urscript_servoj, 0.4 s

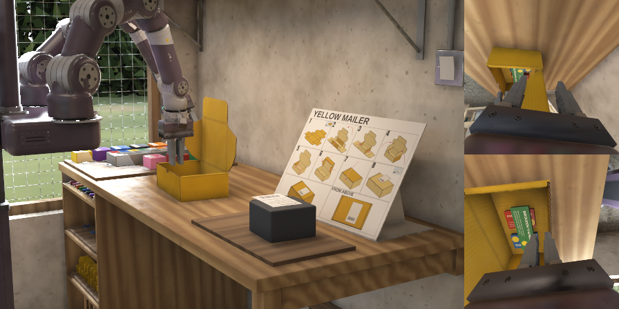R joints -24 26 35 95 10 20 -75, 405 -20 956, 3 8 -100, -100 0 -3, 14. L joints 11 49 1 98 54 43 -150, 526 153 1010, 15 -53 -83, 98 -4 20, 58. Torso joints 802. Base. Camera -375 -1799 1316, 47 86 -17, 88 -48 0
servoj([-0.4207, 0.4596, 0.6120, 1.6541, 0.1665, 0.3576, -1.3104]) # right
rq_move(216) # right
servoj([0.1846, 0.8472, 0.0160, 1.7087, 0.9348, 0.7522, -2.6193]) # left
rq_move(97) # left
set_torso([0.802])
set_base([0.000, 0.000, 0.0000])

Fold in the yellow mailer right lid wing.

servoj([-0.1245, 0.3171, 0.6557, 1.7385, 0.1840, 0.2831, -1.6161]) # right
rq_move(255) # right
servoj([0.0231, 0.6922, 0.0323, 1.9397, 0.5370, 0.3871, -2.1526]) # left
rq_move(105) # left
set_base([0.000, 0.000, 0.0002])
